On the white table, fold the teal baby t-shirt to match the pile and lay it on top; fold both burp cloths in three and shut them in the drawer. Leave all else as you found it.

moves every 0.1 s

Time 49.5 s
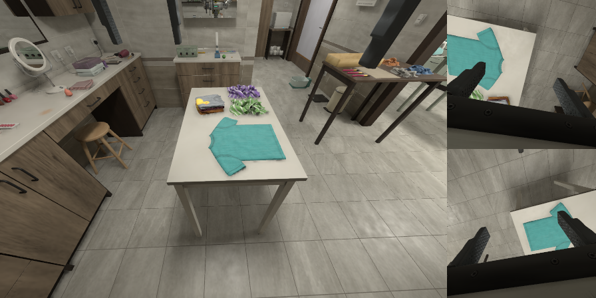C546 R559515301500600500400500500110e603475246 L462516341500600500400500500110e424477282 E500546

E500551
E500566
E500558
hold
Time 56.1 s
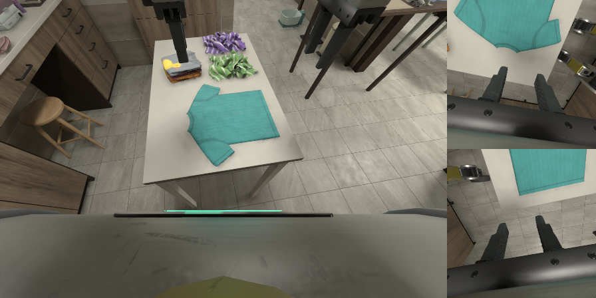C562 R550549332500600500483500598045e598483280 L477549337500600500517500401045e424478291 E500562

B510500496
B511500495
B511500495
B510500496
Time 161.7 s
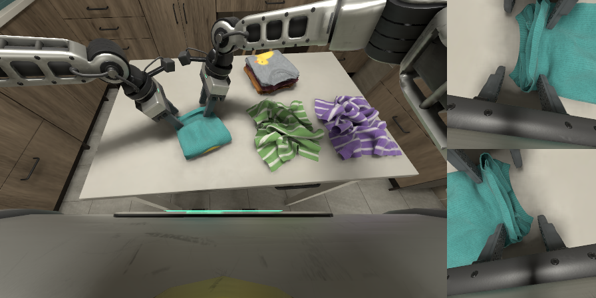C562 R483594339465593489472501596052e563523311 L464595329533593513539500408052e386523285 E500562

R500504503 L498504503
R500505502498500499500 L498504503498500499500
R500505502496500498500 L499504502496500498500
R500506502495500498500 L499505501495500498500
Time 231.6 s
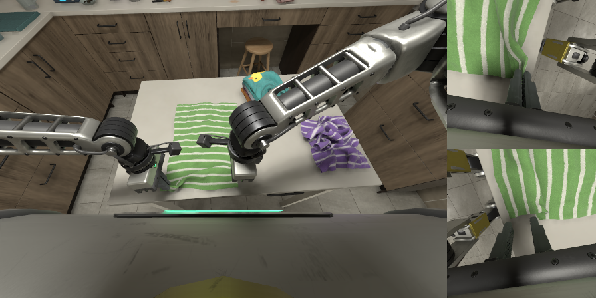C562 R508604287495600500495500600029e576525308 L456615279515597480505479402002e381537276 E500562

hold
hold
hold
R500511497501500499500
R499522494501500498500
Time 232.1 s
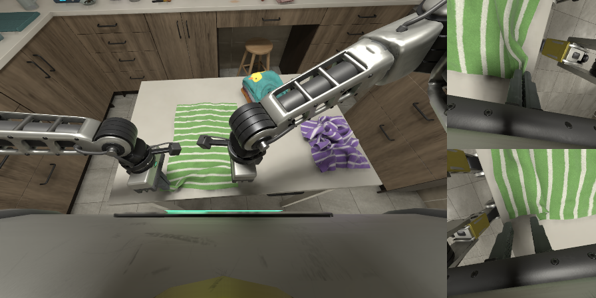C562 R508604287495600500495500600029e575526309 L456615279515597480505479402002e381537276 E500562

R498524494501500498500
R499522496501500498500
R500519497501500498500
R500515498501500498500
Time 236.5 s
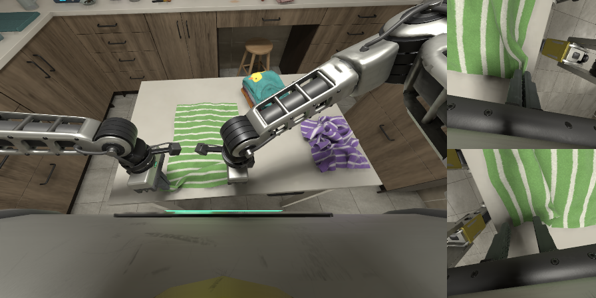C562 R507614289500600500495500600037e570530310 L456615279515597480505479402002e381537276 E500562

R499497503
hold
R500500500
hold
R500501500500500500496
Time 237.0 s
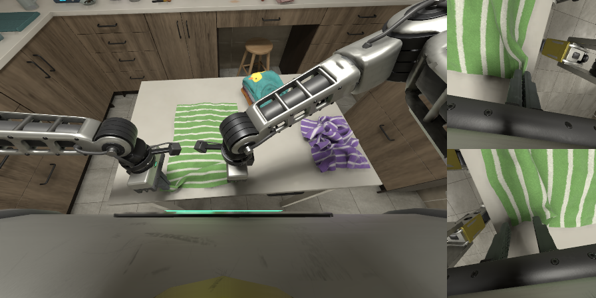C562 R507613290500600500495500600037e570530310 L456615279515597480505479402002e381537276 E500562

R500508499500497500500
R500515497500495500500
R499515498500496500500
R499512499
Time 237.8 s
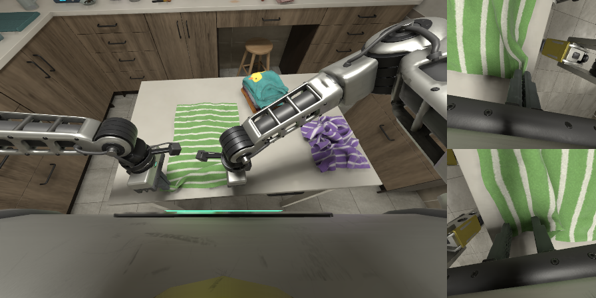C562 R507622289500600500490500599033e568536309 L456615279515597480505479402002e381537276 E500562

R500504500
R500503500
hold
R500502500500500500494
hold
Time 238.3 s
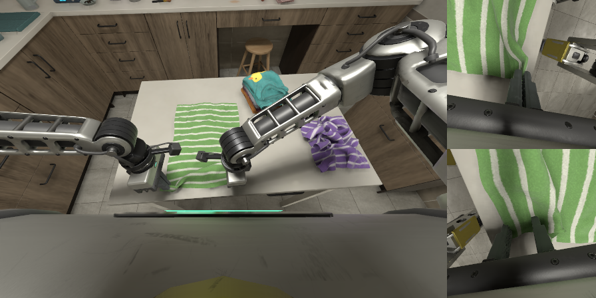C562 R507623289500600501490499599027e568536309 L456615279515597480505479402002e381537276 E500562

R501502501
hold
R501502500500500500496
R500502501
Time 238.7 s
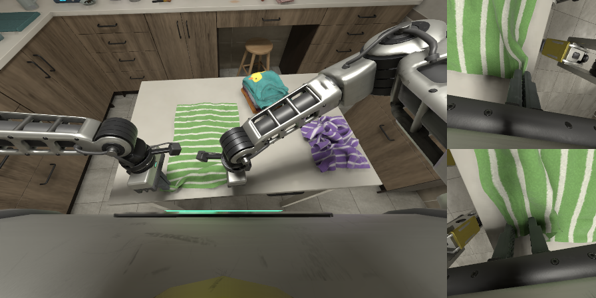C562 R507623289500600501489499599023e568536309 L456615279515597480505479402002e381537276 E500562

R500502502499500500495
R500502503
R500501504500501500496
R500501504
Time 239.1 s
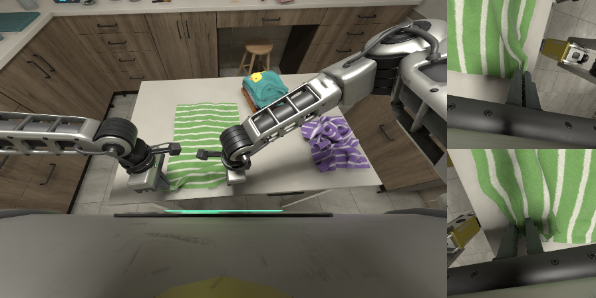C562 R507623290500600500490500599014e569536309 L456615279515597480505479402002e381537276 E500562

R500502504500500499496
R500501504
R500501504500500500497
R500502504
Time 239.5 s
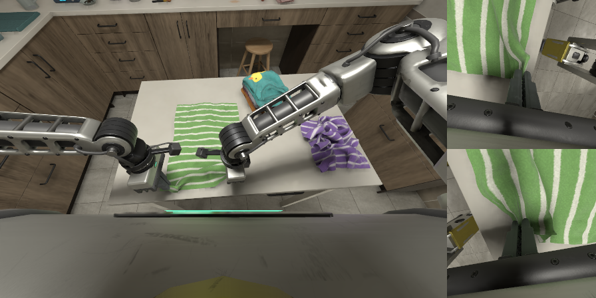C562 R506623291500600500490500599003e568536309 L456615279515597480505479402002e381537276 E500562

R501501503500500500504
hold
hold
R500501501501500500495
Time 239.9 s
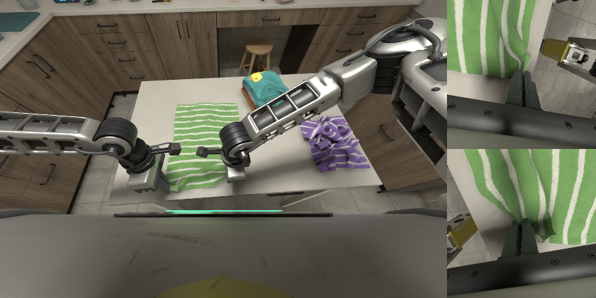C562 R506623292500600500489500599005e569536309 L456615279515597480505479402002e381537276 E500562

hold
R500502501
hold
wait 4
R503494498496501501500 L500496501
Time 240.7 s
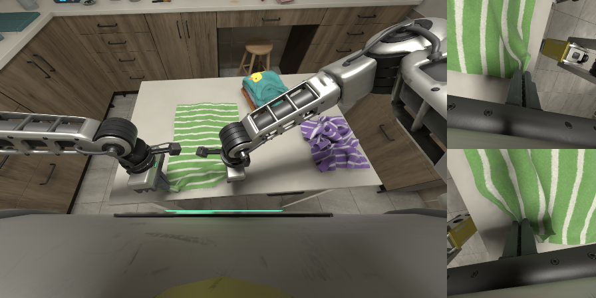C562 R507623292500600499489501599003e569536309 L456615279515597480505479402002e381537276 E500562

R505487495493502502500 L500492502499501501500
R506483493492503503500e517490497 L501490502499501502500
R506483493492502503500e517489497 L501491502499500501500
R505484494492502503500e517492496 L500491502499500501500
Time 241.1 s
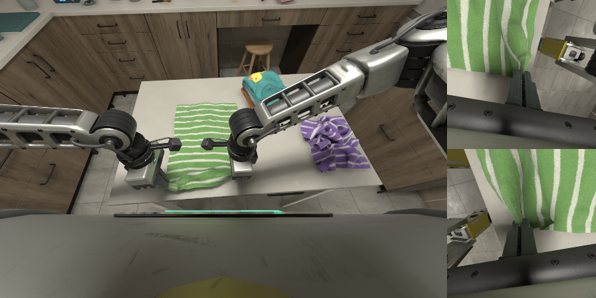C562 R509615289495599488493512599003e576531308 L456610280513597478505478403002e382536277 E500562

R504485494491502503500e515493496 L500491502498500501500
R505485495491502503500e515494495 L501491502498500501500
R504485496492502502500 L501491502
R504486497494501501500 L501490502498501501500
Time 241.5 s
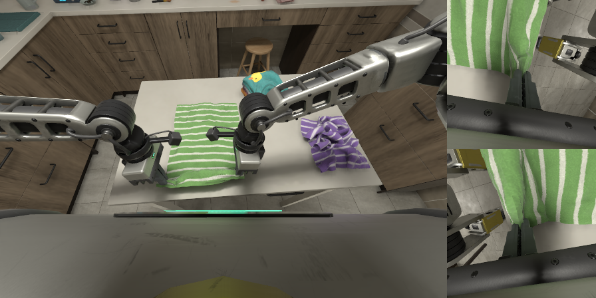C562 R511609287491597477495523597003e582529306 L457607281512596477505476403002e382534279 E500562

R504488499496501500500 L501491501497500500500
R504487499496500500500 L501490502497500500500
R504487499497500500500 L500490502497500500500
R503487499497500500500 L500491501497500500500
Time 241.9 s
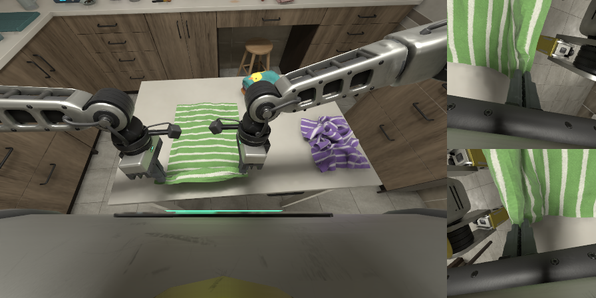C562 R513603287491595471495528596003e586527305 L457602282512595472505471404002e383533280 E500562

R503488499496500499500 L501491501497500500500
R503489500497500499500 L501490502497500500500
R503489500497500500500 L500490502497500500500
R503489499497500500500 L500490501497500500500
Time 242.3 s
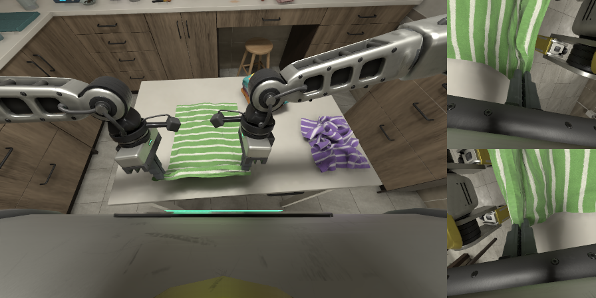C562 R514598286491594466495533594003e588525304 L457597282512594467505467406002e383531280 E500562

R503489499497500500500 L501490501497500500500
R503490499497500500500 L501490501497500500500
R502491500497500499500 L500491501497500500500
R501494500498500499500 L500495500
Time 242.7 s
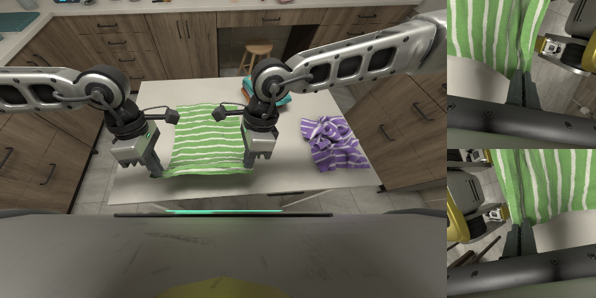C562 R515593286492592463495537593003e589523303 L458593283512592464505463407002e383530281 E500562

L500499500499501500500
L500500500
hold
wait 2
R501496498499500500500 L499496499
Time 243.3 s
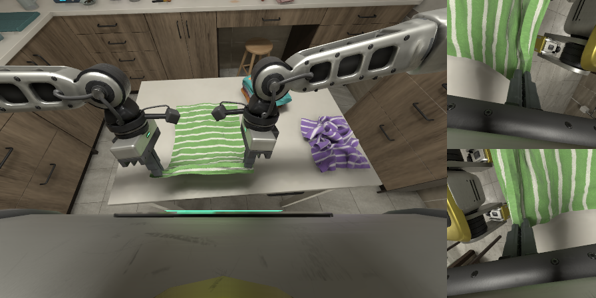C562 R515593286492592463496537593003e589523303 L458593283512592463504462407002e384530281 E500562

R501492497 L499491497499500500500
R501490497499500500500 L500490497
R501490497498500500500 L500490498499500500500
R501490497 L499490498498500500500
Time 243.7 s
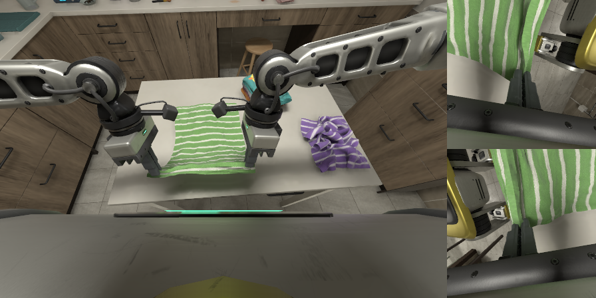C562 R515589285491592461495539592003e590521302 L458589282512592462504461408002e383528281 E500562

R501490496 L499490497
R500490496499500499500 L500490497
R500490497498500499500 L500490497499500501500
R501490497 L499490497498500500500e499493500
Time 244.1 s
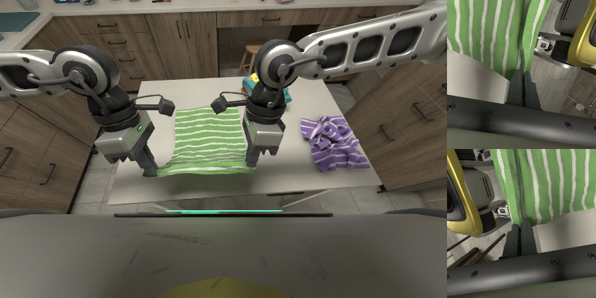C562 R515585283492591460496540592003e590519302 L458585281512591461504460408002e383527280 E500562

R501490497499500500500 L500490497498500500500
R501489497498500500500 L500490497
R501490497 L499491498499501500500
L499494499
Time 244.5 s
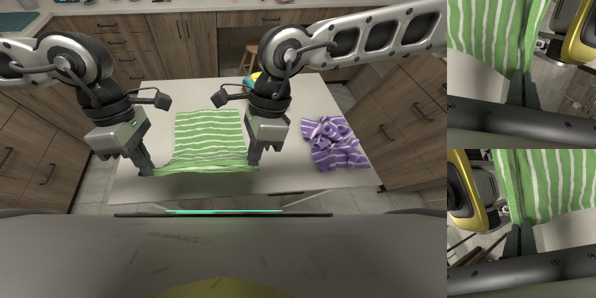C562 R515580282491590458496542591003e591518301 L458580279513590459504458409002e382524280 E500562

hold
R501500500
hold
hold
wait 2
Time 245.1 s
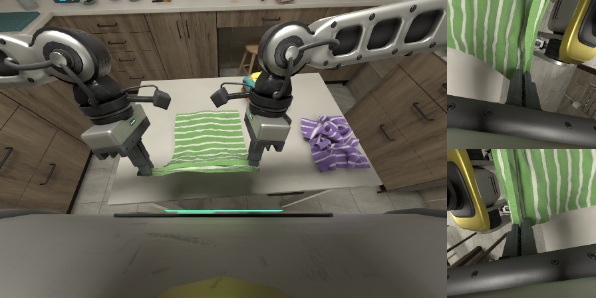C562 R515579282491590458496542591003e591517301 L458579279513590459504458409002e382524280 E500562

R501508504499500500500e497502501 L500508503499500501500
R501515508 L500516507498500501500
R501518511498499499500 L500518509498500500500
R501517512 L500517510499500500500
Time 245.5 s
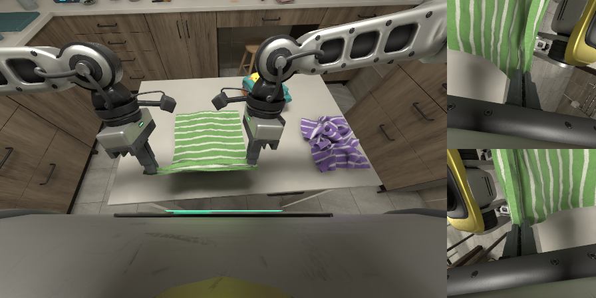C562 R516585285492589456496544590003e590520302 L458584282513589457504456410002e383526281 E500562

R501517512499500500500 L500517510499500500500
R501517512498500500500 L500517511498500500500
R501516513498500500500 L500517512498500501500
R501515514498500500500 L499516512497500500500
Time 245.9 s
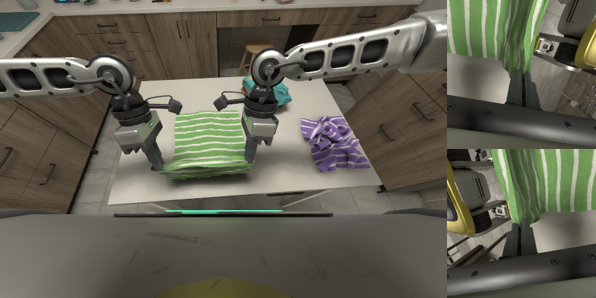C562 R516591290492588454495546589003e589524303 L458592286513588455504454411002e386529284 E500562

R502515514497500499500 L499515513497500500500
R501515514497500499500 L500515514497500500500
R501515515497500500500 L500515515497501500500
R501515515497500500500 L499516515497501501500
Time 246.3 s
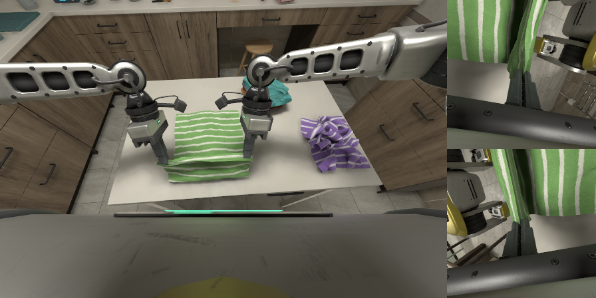C562 R516599297491586449496551586003e587529304 L458599293513586450504449414002e389533288 E500562

R501516516497500499500 L499517516497500501500
R501517517497499499500 L499517516496500501500
R501518517496499499500 L499518517496501501500
R501518517496500498500 L499518517497501501500
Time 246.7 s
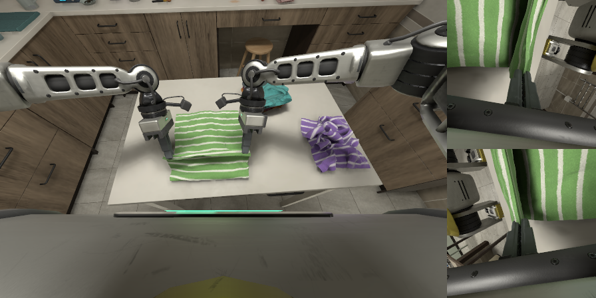C562 R516605304493583445496555583003e582534306 L459605300512583446504445417002e394537292 E500562

R500517517497500499500 L499518516497501501500
R500516516497499499500 L499517515496501501500e515506511
R500515515497499499500 L499516514
R500514513498499499500 L498515513498500501500
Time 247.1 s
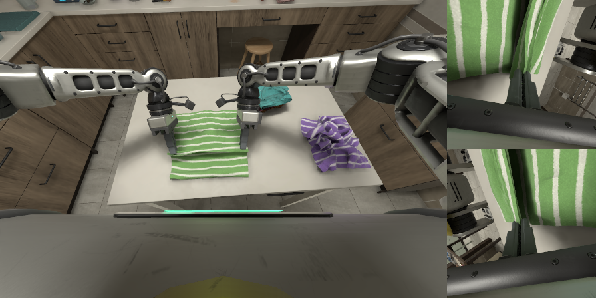C562 R516612311494580440496560580003e575540307 L458612307511580441504441420002e401540296 E500562

R500513512499499499500 L498514511
R500513511499500499500 L498513511499501501500
R501512511499500499500 L498512511499501501500
R500510509499499499500 L499511509498501501500
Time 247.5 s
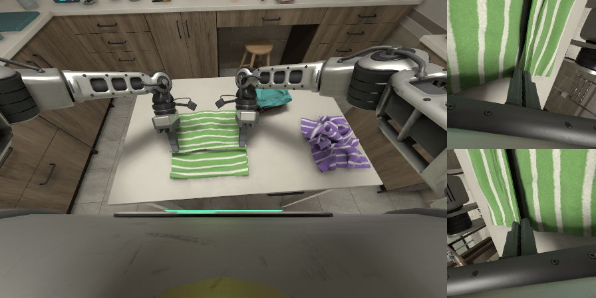C562 R516618316495579439496561579003e569544308 L458618312511579439504439421002e406543299 E500562

R500506505 L499507505
hold
hold
hold
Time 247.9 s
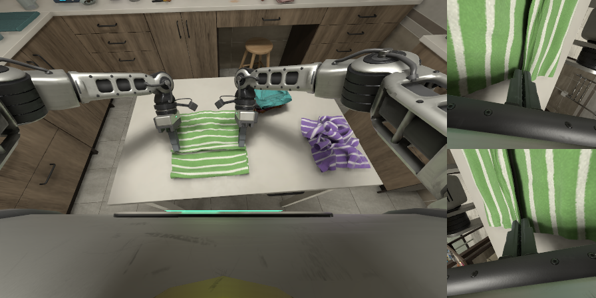C562 R516619317496579438496561579003e567545308 L458619313510578439504438421002e407544300 E500562

R501498499500500500510 L499499498500500500510
R501497497500500500512 L499497496500500500513
R501497496 L499497496
R500497496500500500508 L501497497500500500507
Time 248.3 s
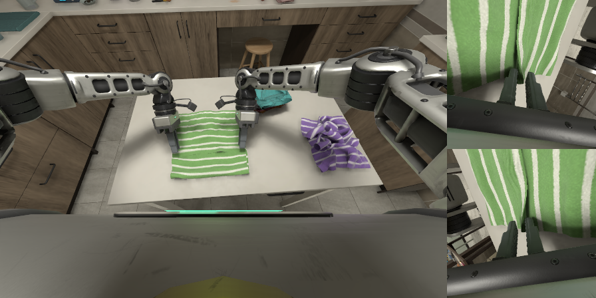C562 R516618316496579439496561579023e568544308 L458618311510578439504438421022e406544299 E500562

L501498498
R500498499
L500500499
hold
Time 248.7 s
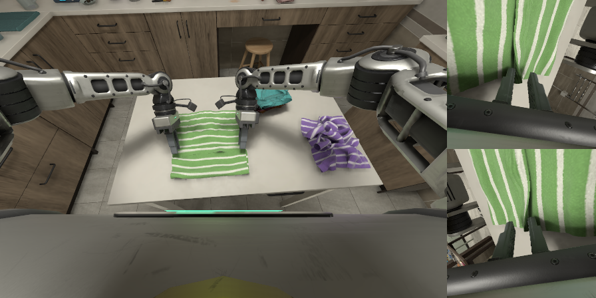C562 R516617315496579439496561579023e569544308 L458617311510578439504438421022e406543299 E500562

R500499501 L500498501
R500496502 L500496503
R500493504 L499493504
R500491506 L499491506
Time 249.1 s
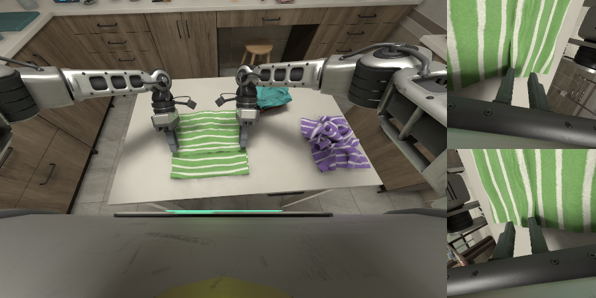C562 R516615316496579438496561579023e569543308 L458615312510578439504438422022e406543299 E500562

R500490508 L499489508
R500489509e495491503 L499489509
R501489509 L499489509
R500490510501500500500 L499490509501500500500
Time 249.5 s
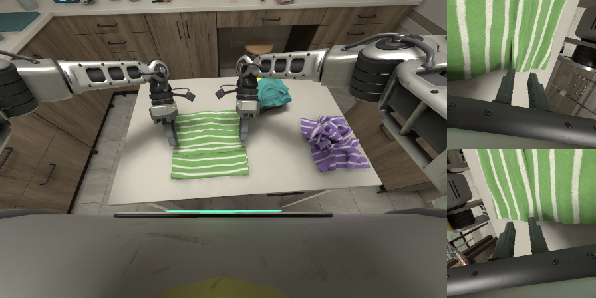C562 R516611320496579439496561579023e568540309 L457611316510578439504438421022e406541300 E500562

R500493511505500499500 L498492511505500501500
R500493513510500499503 L498494513510501502503
R500494515512500500500 L498494515512501502500
R499495516512499500500 L498494517512500502500
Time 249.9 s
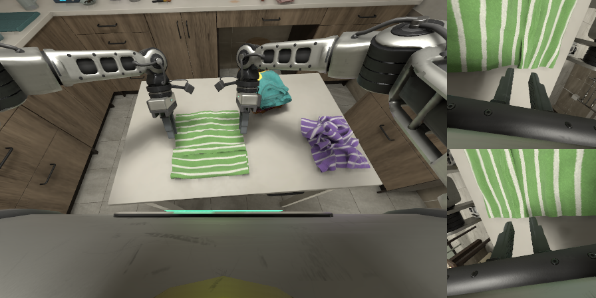C562 R516608327497587451496549587026e569535309 L456608322507587451505451413025e405537300 E500562

R498495518512499499500 L498495518512500502500
R498494519513500499500 L498495519513500502503
R498494520513500500500 L498495521513501502500
R499495522512500499504 L498494522512501502500
